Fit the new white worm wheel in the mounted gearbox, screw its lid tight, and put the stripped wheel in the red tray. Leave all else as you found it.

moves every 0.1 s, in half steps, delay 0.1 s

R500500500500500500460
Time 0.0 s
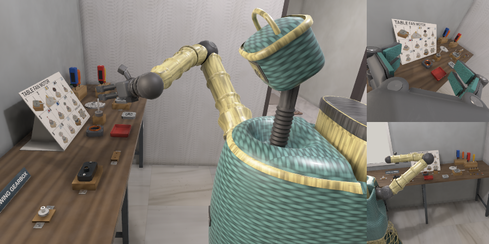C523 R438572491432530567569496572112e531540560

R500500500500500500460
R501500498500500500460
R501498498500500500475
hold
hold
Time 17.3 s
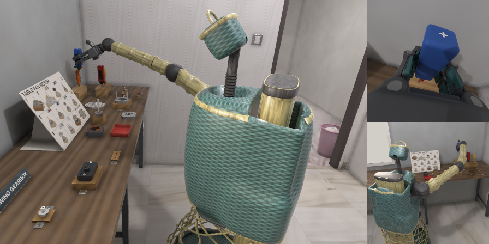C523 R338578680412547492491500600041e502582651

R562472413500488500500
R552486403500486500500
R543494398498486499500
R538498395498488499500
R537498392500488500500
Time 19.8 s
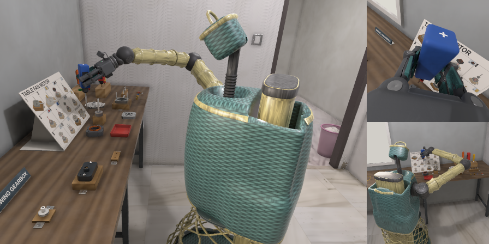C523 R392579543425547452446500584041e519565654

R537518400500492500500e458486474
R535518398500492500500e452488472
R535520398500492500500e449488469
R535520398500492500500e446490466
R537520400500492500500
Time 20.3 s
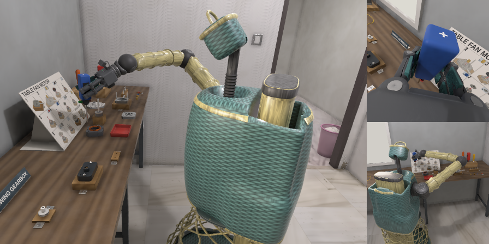C523 R401585515429547448440499580041e505561645

R535520400500494500500
R537518399500494500500
R537518399498492499500
R537520400498492499500
R534518402499492502500e431506442
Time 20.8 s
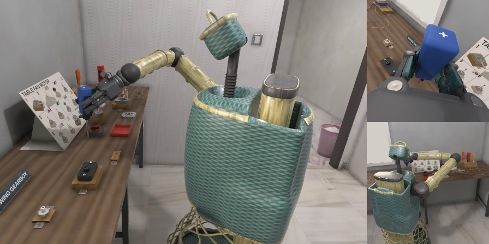C523 R411590487432547443435500576041e488559632

R532516407499494502500
R529516417500494500500
R524512438500494500500
R516506457
R509502480
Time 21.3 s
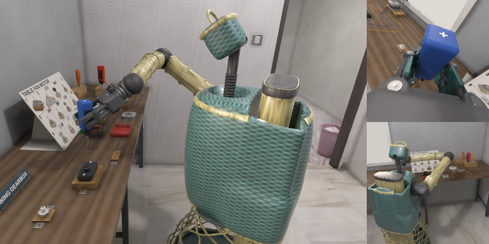C523 R418594466435546439432499573041e475559618

R502500492
hold
hold
hold
R501498503
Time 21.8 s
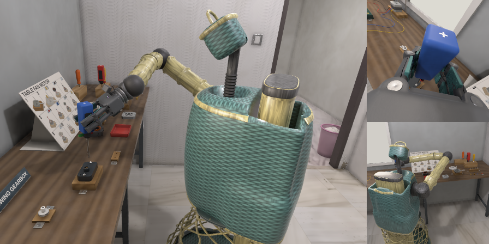C523 R419595464435546439431500573041e474559617

R504504501
R507514498
R508520496501500498500
R505518497
R503514499
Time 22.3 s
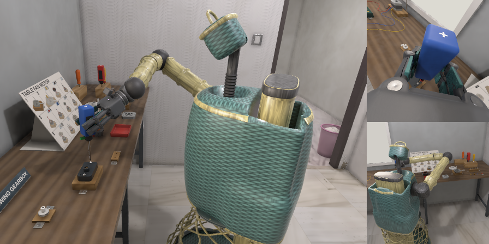C523 R420598463436547439431500573041e473561617

R500514500
R500512500
hold
R500510500
hold
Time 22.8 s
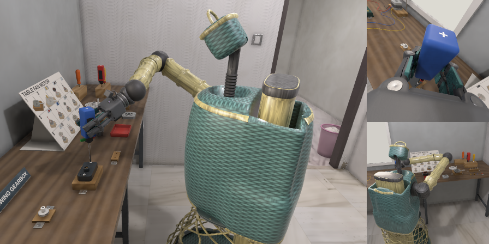C523 R420599464435546439431500573041e472563618

hold
hold
hold
hold
hold
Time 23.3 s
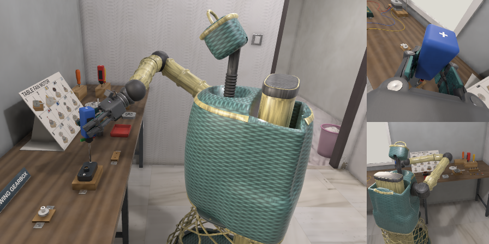C523 R420599464435545439431500573041e472563618

R498514499
hold
hold
R499514497
hold
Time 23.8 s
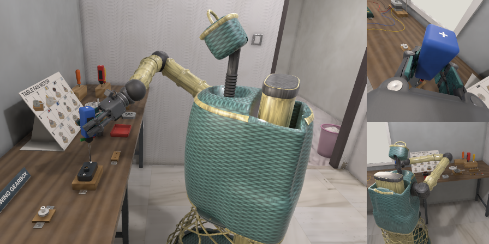C523 R420599464435545439431500573041e472563618

hold
hold
hold
hold
hold
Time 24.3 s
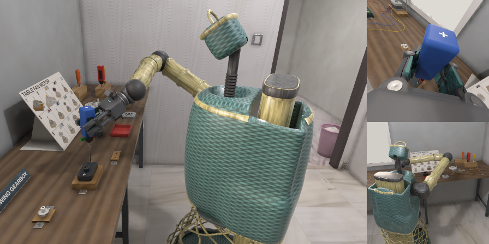C523 R420599464435545439431500573041e472562618

R498516499
hold
R499516497
R499516497
hold
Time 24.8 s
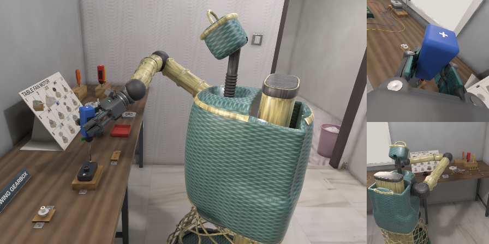C523 R420598464435545439431500573041e472562618

hold
hold
hold
R498516499
hold
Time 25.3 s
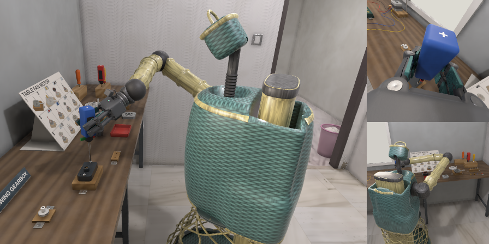C523 R420598464435545439431500573041e472562618

hold
hold
hold
hold
hold
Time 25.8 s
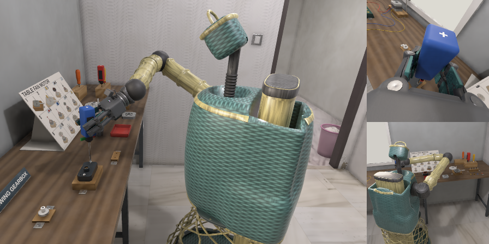C523 R420598464435545439431500573041e473562618

hold
hold
R499496497
R502478494
R503468478
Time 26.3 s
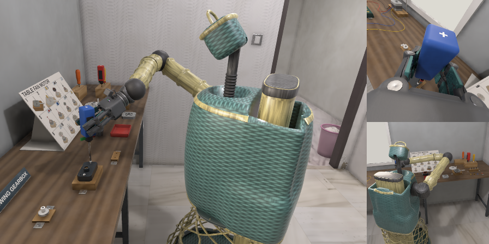C523 R420597463436547439431500573041e473560617

R507472458
R503486438
R505498426e455496431
R506502437
R505500458
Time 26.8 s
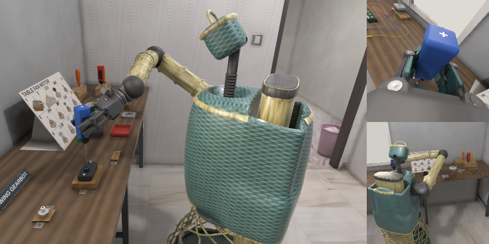C523 R421594448436547440432500573041e465555602

R504498480
hold
R501500498
hold
hold
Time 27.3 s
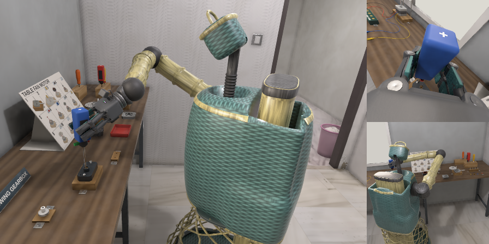C523 R422594445436547439431500573041e464555599

hold
R501500504
hold
R501500503
hold
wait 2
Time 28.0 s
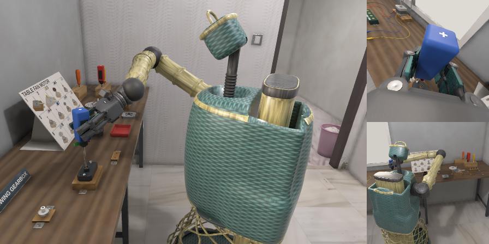C523 R422594445436547439431500573041e464555600

R499508491
R497516484
R496520486
R498518493
R501516496
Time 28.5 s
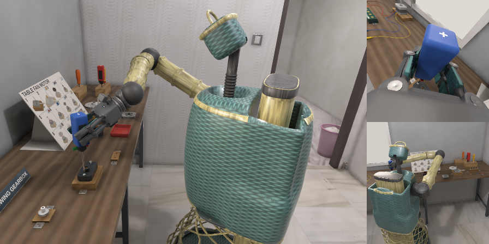C523 R421598443436547439431500573041e461558597

R501514498
R500512500
R500512500
R500514500
hold
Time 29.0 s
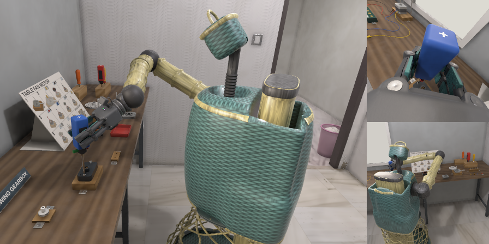C523 R421599443435546439431500573041e460560597

hold
hold
R499514497
hold
hold
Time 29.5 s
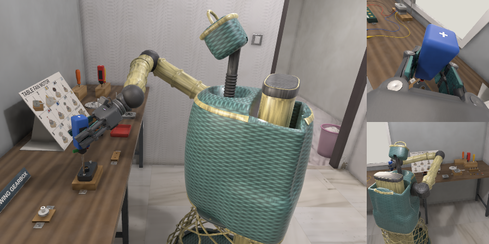C523 R421599443435546439432500573041e460560597

R499514497
hold
R499514497
hold
R499514497
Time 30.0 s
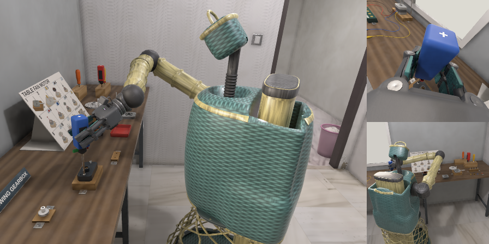C523 R421599443435546439432500573041e460559597

hold
hold
hold
hold
hold
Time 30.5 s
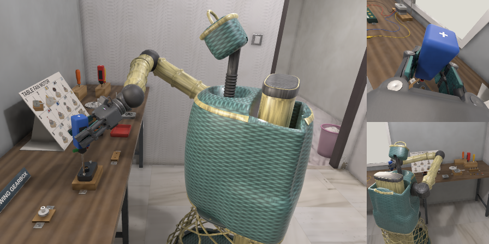C523 R421599443435546439432500573041e461559597

R499514497
hold
hold
hold
hold
